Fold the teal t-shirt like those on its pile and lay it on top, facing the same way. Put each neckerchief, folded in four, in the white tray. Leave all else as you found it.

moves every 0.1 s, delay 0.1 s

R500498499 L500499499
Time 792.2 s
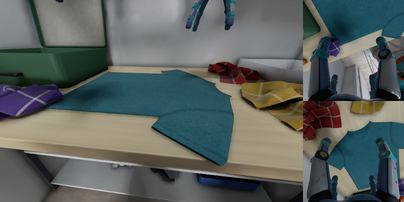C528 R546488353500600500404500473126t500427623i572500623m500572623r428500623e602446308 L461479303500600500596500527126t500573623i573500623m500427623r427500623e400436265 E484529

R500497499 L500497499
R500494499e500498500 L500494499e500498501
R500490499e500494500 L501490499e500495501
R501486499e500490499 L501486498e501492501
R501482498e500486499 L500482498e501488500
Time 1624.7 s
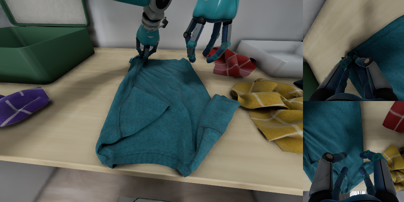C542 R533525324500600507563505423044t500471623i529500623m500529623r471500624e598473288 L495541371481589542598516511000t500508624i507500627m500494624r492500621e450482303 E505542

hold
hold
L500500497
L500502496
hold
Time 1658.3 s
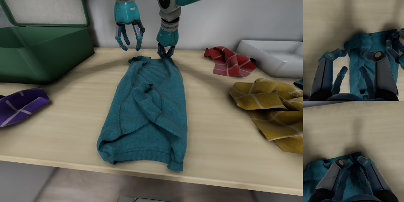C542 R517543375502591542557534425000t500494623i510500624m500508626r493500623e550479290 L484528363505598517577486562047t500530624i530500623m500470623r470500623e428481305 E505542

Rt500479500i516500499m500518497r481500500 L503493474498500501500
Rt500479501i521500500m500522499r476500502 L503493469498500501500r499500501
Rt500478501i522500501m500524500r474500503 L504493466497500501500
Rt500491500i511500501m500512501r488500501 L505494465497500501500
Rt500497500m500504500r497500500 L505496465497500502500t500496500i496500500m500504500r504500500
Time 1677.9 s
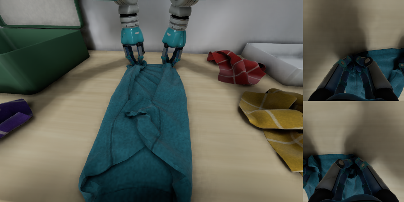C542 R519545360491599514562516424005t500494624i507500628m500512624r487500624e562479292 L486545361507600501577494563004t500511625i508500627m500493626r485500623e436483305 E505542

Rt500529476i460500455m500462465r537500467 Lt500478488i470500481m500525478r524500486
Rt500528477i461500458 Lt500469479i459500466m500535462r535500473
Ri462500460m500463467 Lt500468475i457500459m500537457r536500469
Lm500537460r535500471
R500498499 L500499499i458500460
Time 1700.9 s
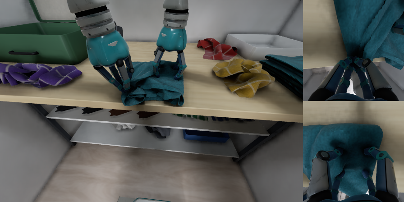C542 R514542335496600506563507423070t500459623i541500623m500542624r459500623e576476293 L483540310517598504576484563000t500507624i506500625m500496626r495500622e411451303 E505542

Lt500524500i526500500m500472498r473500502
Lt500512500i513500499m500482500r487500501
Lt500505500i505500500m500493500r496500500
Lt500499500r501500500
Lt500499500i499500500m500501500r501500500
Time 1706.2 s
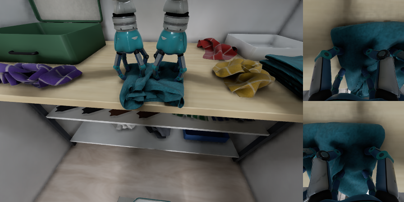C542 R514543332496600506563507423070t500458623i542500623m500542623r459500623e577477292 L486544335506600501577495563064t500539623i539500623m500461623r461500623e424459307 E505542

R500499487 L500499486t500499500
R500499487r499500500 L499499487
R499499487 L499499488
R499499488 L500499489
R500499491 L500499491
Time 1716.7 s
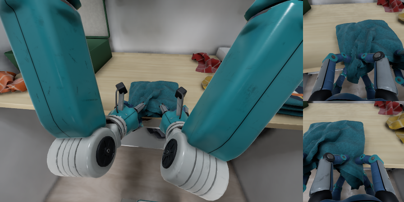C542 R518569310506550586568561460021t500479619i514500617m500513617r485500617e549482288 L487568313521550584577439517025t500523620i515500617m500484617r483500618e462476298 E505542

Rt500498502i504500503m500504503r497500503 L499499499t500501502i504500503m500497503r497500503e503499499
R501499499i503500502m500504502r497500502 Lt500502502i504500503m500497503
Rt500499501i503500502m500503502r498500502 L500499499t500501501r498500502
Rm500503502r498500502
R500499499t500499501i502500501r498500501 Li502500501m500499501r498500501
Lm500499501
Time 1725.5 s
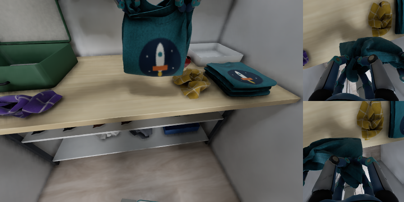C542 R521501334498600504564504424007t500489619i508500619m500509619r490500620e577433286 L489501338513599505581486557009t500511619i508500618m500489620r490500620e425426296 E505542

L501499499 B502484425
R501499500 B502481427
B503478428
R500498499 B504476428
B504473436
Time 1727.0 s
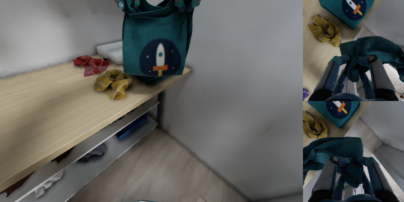C542 R521501334498600504565504424007t500489619i508500619m500509619r490500620e577434286 L489501338513599505581486557009t500511619i508500618m500489620r490500620e425426296 E505542

R499501504 L499501503 B533460561
L496502504 B542462578
R497499500500499500500 B549465589
L500498499500500500500 B554469594
B558474599
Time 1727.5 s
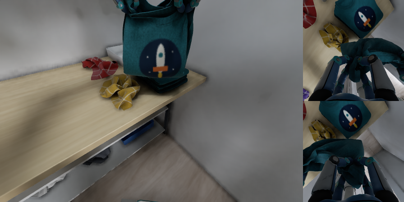C542 R520501334498600504565504424007t500489619i508500619m500509619r490500620e576434286 L489501338513599505581486557009t500511619i508500618m500489620r490500620e425426296 E505542

R498500502 L498500502 B559477601
B559481597
L499498498 B554484589
B547487580
B539489569
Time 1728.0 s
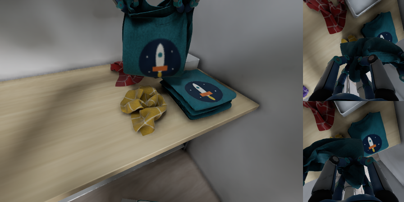C542 R520501334497600504565504424007t500489619i508500619m500509619r490500620e576434286 L489501337513599505581487557009t500511619i508500618m500489620r490500620e424426296 E505542

B529491555
R501497496 L501497496 B518492542
hold
R500497496 L500497497
hold
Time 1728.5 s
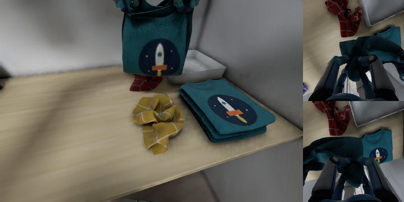C542 R520501334498600504565504424006t500489619i508500619m500509619r490500620e576434286 L489501337513599505581487557009t500511619i508500618m500489620r491500620e424426295 E505542

hold
hold
hold
hold
hold
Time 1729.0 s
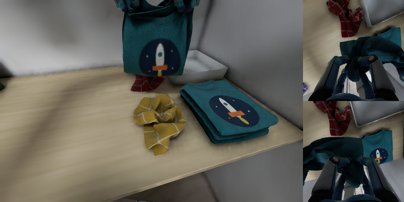C542 R521501334497600504565504424006t500489619i508500619m500509619r490500620e577434286 L489501337513599505581487557009t500511619i508500618m500489620r491500620e425426296 E505542

hold
B500500500
E497500
E481497
E451491
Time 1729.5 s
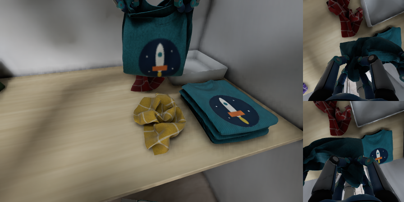C542 R520501334497600504565504424006t500489619i508500619m500509619r490500620e576434286 L489501337513599505581487558009t500511619i508500618m500489620r491500620e424426296 E505542

E419485
E399482
R501498498 L501498498 E398482
E418485
E451491
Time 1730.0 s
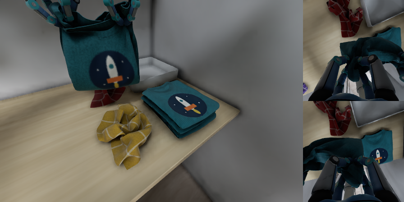C538 R478503333496600502590505456006t500489619i508500619m500509619r490500620e548435311 L447503323510599510552487585009t500511619i508500618m500489620r491500620e404427260 E482538

hold
hold
hold
hold
hold
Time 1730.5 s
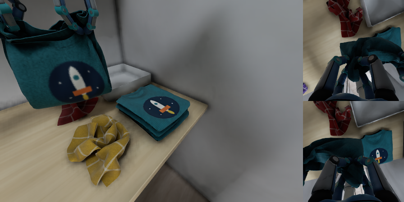C536 R460503327496600502596505472006t500489619i508500619m500509619r490500620e533436317 L432503313508599511537487592009t500511619i508500618m500489620r491500620e401428243 E472536

hold
hold
hold
hold
hold
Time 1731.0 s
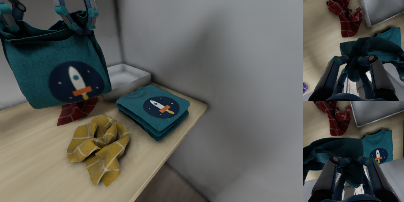C536 R460503327496600502596505472006t500489619i508500619m500509619r490500620e533436317 L432503313508599511536487592009t500511619i508500618m500489620r491500620e401428243 E472536

hold
hold
R500498499 L500498499
Re497492495
Re494484489
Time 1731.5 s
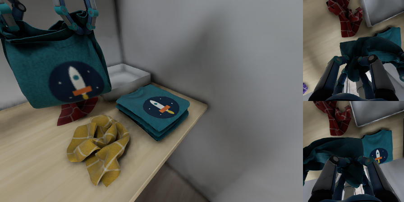C536 R460503327496600502596505472006t500489619i508500619m500509619r490500620e533436317 L432503313508599511536487592009t500511619i508500618m500489620r491500620e401428243 E472536

Re493481486
Re492482485
R500498499e491483485
Re491485484
Re491487485
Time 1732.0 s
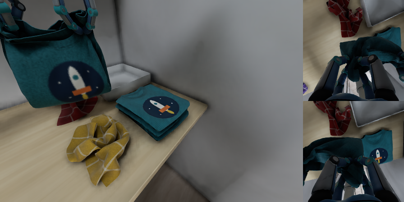C536 R460503327496600502596504472006t500489619i508500619m500509619r490500620e529426310 L432503313508599511536487592009t500511619i508500618m500489620r491500620e401428243 E472536

hold
hold
hold
hold
R505498499 L505499498500500499500
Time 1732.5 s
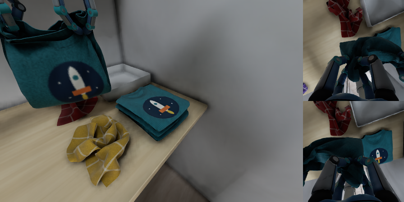C536 R460503327496600502596504472006t500489619i508500619m500509619r490500620e527423306 L432503313508599511536487592009t500511619i508500618m500489620r491500620e401428243 E472536

R510498499500499499500 L511499497500499498500
R516498499499498498500 L517498497499499498500
R521499500498498497500 L521498497499498497500
R524499500498498496500 L525498497499498496500
R526499500499498496500e513492501 L528498497499498495500
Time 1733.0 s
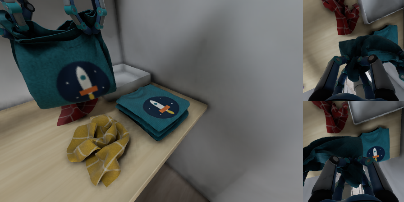C536 R466503327498600500596501474006t500489619i508500619m500509619r490500620e531421308 L438504312511599510534486593009t500511619i508500618m500489620r491500620e402428244 E472536

R526499500499497496500 L529499497499498495500
R526498501498497496500 L528499497500498495500
R527499502498498496500 L529498498500498495500
R527499502498498495500t500518488 L529498498499498495500
R526499502498497495500 L528499498498498494500
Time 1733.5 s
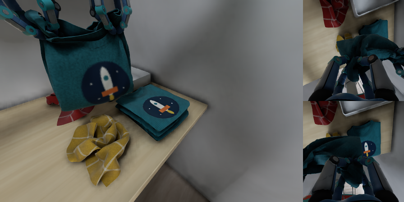C536 R481503328506600497597494478006t500489619i508500619m500509619r490500620e540418309 L454503311520598510530485594009t500511619i507500618m500489620r491500620e407428247 E472536

R525499502498497495500 L528499499498498493500
R526499503498498494500m500471476 L528500500499498493500
R526500504498498494500i472500477 L528500501499498494500
R526500504498497494500r530500475e515504508 L528500501498498494500
R526501503497497494500 L528500501498498494500
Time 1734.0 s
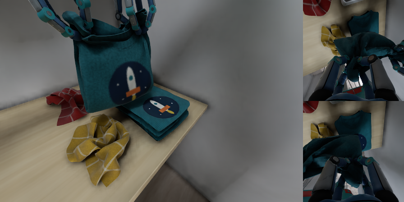C536 R495504330516599494597483483006t500489619i508500619m500509619r490500620e547417311 L469504311531595507525485596009t500511619i507500618m500489620r491500620e411431251 E472536

R523500504498498495500 L526500501499498494500
R521500504498498495500t500518487e512504506 L523500501499498495500
R516499502498498496500e512507507 L518500500499498496500
R512500502e509506505 L513499501499499497500
R506499501500500499500e505503503 L506499500500499498500
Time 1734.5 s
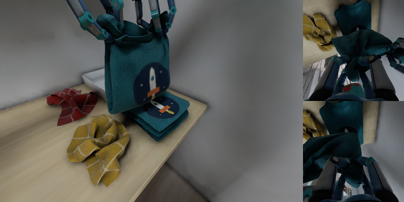C536 R507505332525596491596474488006t500489619i508500619m500509619r490500620e555420315 L483505311539592506520486597009t500511619i507500618m500489620r490500620e417434255 E472536

hold
hold
hold
R501499499
hold
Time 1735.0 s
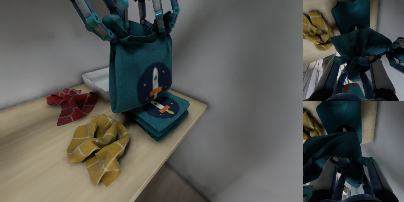C536 R508505333526596491595473488006t500489619i508500619m500509619r490500620e556420316 L484505312541591506519485597009t500511619i507500618m500489620r490500620e417435256 E472536

hold
hold
hold
hold
hold
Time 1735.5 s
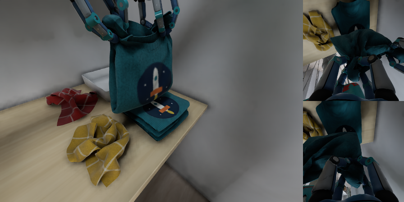C536 R508505332526596491595473488006t500489619i508500619m500509619r490500620e556420316 L484505312541591506519485597009t500511619i507500618m500489620r490500620e417435256 E472536

hold
R504499499500499499500 L504499499500500499500
R507500499499499498500 L508500498499500498500
R511501499498498498500 L513501497499499497500
R515502498498498497500 L517502497499498497500
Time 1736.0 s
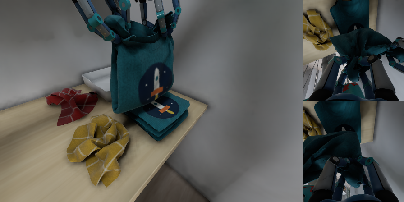C536 R510505332528596490595471489006t500489619i508500619m500509619r490500620e556420316 L486505311542591505518486597009t500511619i507500618m500489620r490500620e417435256 E472536

R518502498498498497500 L519502496499498496500
R519502498498498496500 L521502496499498495500
R519502498498498496500 L521502495499498495500
R519502498498498496500e514507505 L521502496499498495500
R519503498498497496500 L521503496499498495500e510502504
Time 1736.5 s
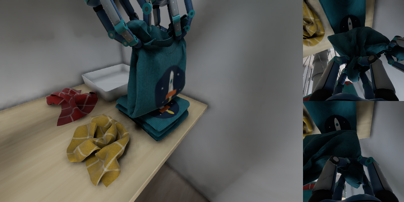C536 R519507332534593488594465494006t500489619i508500619m500509620r490500620e561421317 L496507310549587505514487598009t500511619i507500618m500489620r491500620e421438258 E472536

R519503498498497496500 L521503496499498495500e510502504
R518502498498498496500 L519502496499498496500e507505504
R515501498498498497500 L517502496499498496500e506506504
R512501498499498497500e508504502 L513501498500499497500
R509501499e508506503 L510500498500499498500
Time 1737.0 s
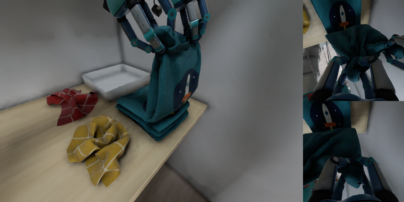C536 R529509331540590486591459499006t500490619i508500619m500509620r490500620e567423318 L507509308556583505509488599009t500511619i507500618m500489620r491500620e425440261 E472536

R505500499 L505499498
hold
hold
hold
hold
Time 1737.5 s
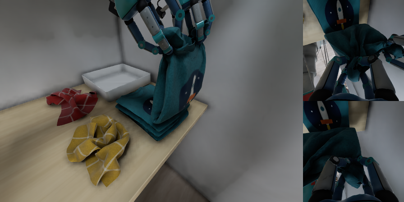C536 R531509331542590486591458500006t500490619i508500619m500509620r490500620e569424319 L510509307557582505508488599009t500511619i507500618m500489620r491500620e427440261 E472536

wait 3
R501503499499500499500 L501503499499500499500
R501507498498500498500 L501507498499500498500
R500511498498500498500 L501511498498500498500
R500513499498500498500 L500513499498500498500
R499512501498500498500 L498512500498500497500
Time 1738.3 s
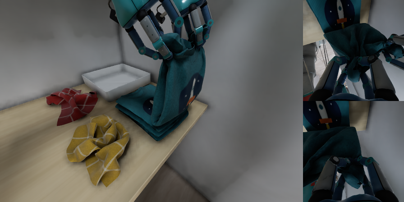C536 R531513330544588484590456501006t500490619i508500619m500509620r490500620e567426320 L510512307559581504508489599009t500511619i507500618m500489620r491500620e426443262 E472536

R496509503498500498500 L496509502498500497500
R491506507498500498500 L491506508498500498500
R486504512498500498500 L486504512498500499500
R484503514498500498500 L483504514498500498500
R484503515 L483504515
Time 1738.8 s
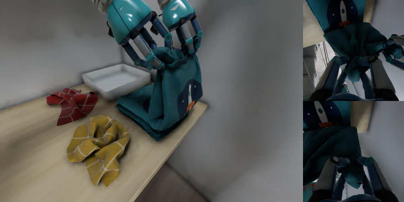C536 R528518334547586480588452502006t500490619i508500619m500509620r490500620e560432323 L506518311562579501508493599008t500511619i507500618m500489620r491500620e423452263 E472536

R485504513500499499500 L485505513499500499500
R487506511 L487505511
R488507511500500500500 L488506510
R488508511 L487507511
R488508511 L487509511
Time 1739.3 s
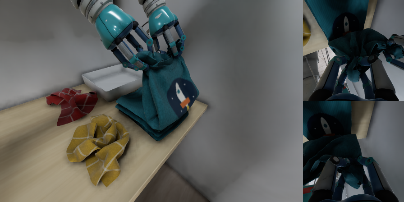C536 R519521342549585479587451503006t500490619i508500619m500509620r490500620e550439325 L498521318564577499508495600008t500511619i507500618m500489620r491500620e421459264 E472536

R488509511 L488509510
R489508509 L490508509
R491507508 L491507508
R493506506 L493506506
R495504504 L495504503
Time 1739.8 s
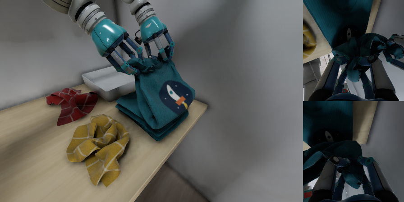C536 R513527347549585479587451503006t500490619i508500619m500509620r490500620e543447325 L491527324564577499508495600008t500511619i507500618m500489620r491500620e422465264 E472536

L498502501
R500500499
R501499499
L500498499
L500498499
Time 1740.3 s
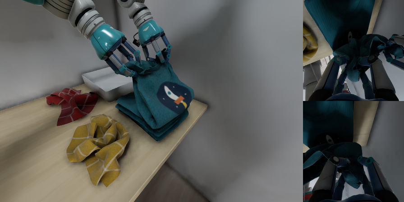C536 R512528349548585479587451503006t500490619i508500619m500509620r490500620e541450325 L490528325564577499508494600008t500511619i507500618m500489620r491500620e423467264 E472536

hold
hold
L500498500
hold
hold
hold
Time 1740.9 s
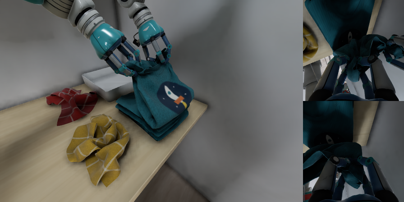C536 R512528349548585479587451503006t500490619i508500619m500509620r490500620e541450325 L490528326564577499508494600008t500511619i507500618m500489620r491500620e423467264 E472536

R499501500 L499500500
R497503502 L497503501
R495505504 L495506503501499501500
R494507505501500501500 L493508505
R493510505502500502500 L493509505501500501500
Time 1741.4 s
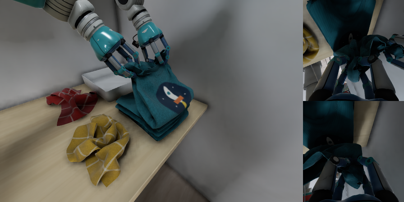C536 R510530350548585479587451503006t500490619i508500619m500509620r490500620e539452325 L489530327563578500507494600008t500511619i507500618m500489620r491500620e423468264 E472536

R493511506 L493510506501500502500
R493512505501500501500 L494512505502500502500
R494513505502500501500 L494512505
R495512505502499502500 L494512505502500502500
R496512504502499502500 L495512504502500502500
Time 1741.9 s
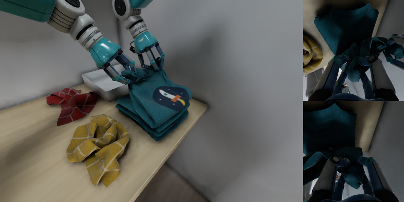C536 R506537353546587482588453502006t500490619i508500619m500509620r490500620e535459324 L485537330561579502507492599008t500511619i507500618m500489620r491500620e426473265 E472536

R496513503502500502500 L496513503502500502500
R496513503502500503500 L495513503502500503500
R496512503502500503500 L496513502502500503500
R497511502502500502500 L497511502502500502500
R498509501502500501500 L498508501502500501500
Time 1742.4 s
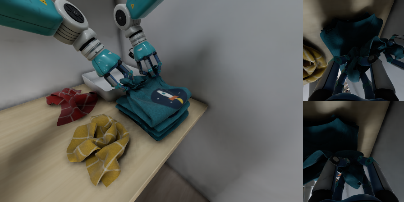C536 R504545356542589485590457501006t500490619i508500619m500509620r490500620e533465324 L482545333558582505508489599008t500511619i507500618m500489620r491500620e429478265 E472536

R499506501 L499506501501500501500
R500502500501500501500
hold
hold
hold
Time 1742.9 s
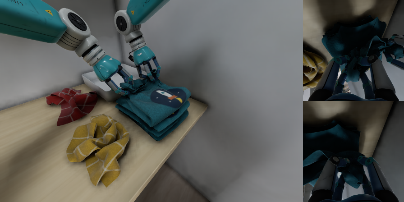C536 R503548356541590487591459500006t500490619i508500619m500509620r490500620e533467324 L481548333556582506509487599008t500511619i507500618m500489620r491500620e430480265 E472536

hold
R501503500500500501500 L500503499500499502500
R500506500500500502500 L500506499
R500505500500500502500 L501504500501500502500
L500501500
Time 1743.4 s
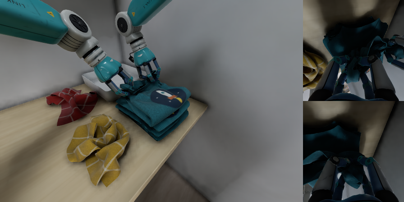C536 R503550357540591487592460500006t500490619i508500619m500509620r490500620e533468324 L481550333555583506508488599008t500511619i507500618m500489620r491500620e431481265 E472536

hold
hold
hold
hold
L501500499
